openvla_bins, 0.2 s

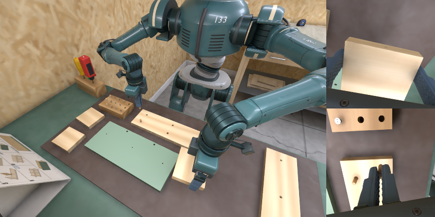R -112 -23 736, 2 71 70, 32 -67 67, 6. L 98 174 457, -12 71 69, -33 63 -70, 100. Base. Camera 1429, -2 -72 -70

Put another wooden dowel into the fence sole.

144 138 123 128 118 120 0 122 117 137 127 148 178 199 128 128 128
